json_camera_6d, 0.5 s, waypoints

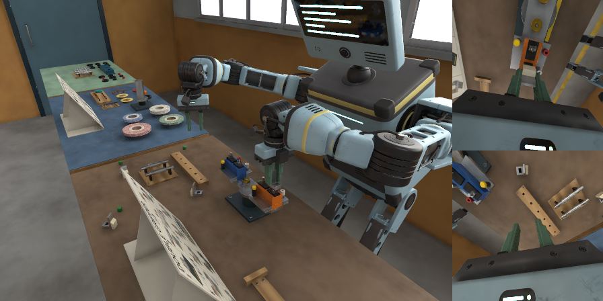R -117 -89 1187, 3 88 47, -100 5 -3, 33. L 143 86 956, 2 88 47, 86 -26 44, 24. Base. Camera 701, -3 -88 -47
{"right": {"position": [-0.117, -0.089, 1.187], "rotation": [0.051, 0.472, -0.880, -0.998, 0.049, -0.032], "gripper": 0.033}, "left": {"position": [0.143, 0.086, 0.956], "rotation": [-0.513, -0.389, 0.765, 0.858, -0.257, 0.445], "gripper": 0.024}, "base": [0.000, 0.000, 0.000]}

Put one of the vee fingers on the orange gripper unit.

{"right": {"position": [-0.116, -0.089, 1.188], "rotation": [0.051, 0.472, -0.880, -0.998, 0.048, -0.032], "gripper": 0.033}, "left": {"position": [0.144, 0.103, 0.965], "rotation": [-0.507, -0.391, 0.768, 0.862, -0.254, 0.439], "gripper": 0.000}, "base": [0.000, 0.000, 0.000]}
